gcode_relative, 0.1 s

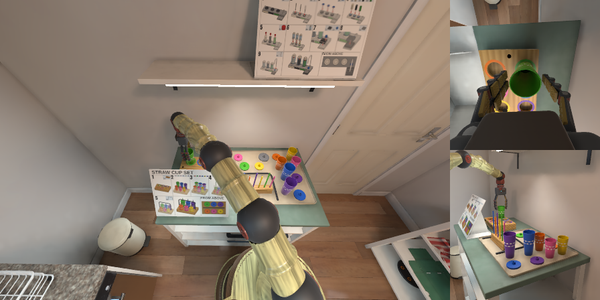R 718 447 148, 0 -1 -100, 100 -1 0, 83. Base. Camera 60 199 919, 67 0 -75, 1 -100 0

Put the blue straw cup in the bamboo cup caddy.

G91 G1 X-0.2 Y0.2 Z7.0
